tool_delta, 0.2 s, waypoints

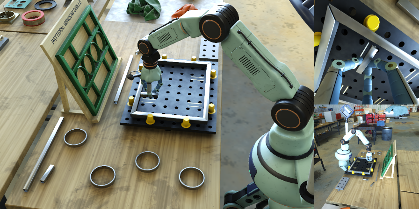R -33 1017 1218, 1 100 0, 14 0 99, 10, tips 0 -19 146, 6 8 143, -6 8 143. Base. Camera 1098, 0 67 75, 100 1 0

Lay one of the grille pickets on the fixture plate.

R500500500502502500490t500516492i491491493m509490493 B500500500
